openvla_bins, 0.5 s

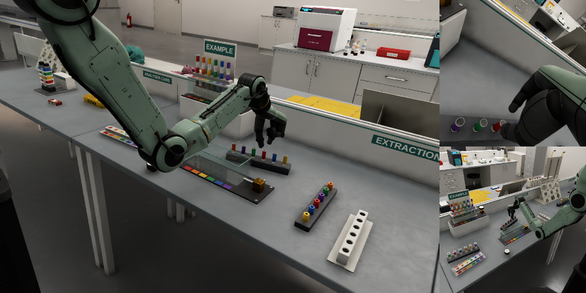R 167 -18 1124, -5 89 46, 78 -25 58, 11, tips 19 35 149, 21 78 150, 8 53 90, -13 49 80. Base. Camera 587, 5 -89 -45

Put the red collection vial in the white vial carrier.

126 153 139 126 128 128 12 128 132 128 128 126 128 128 128 128 128 128 128 128 128 128
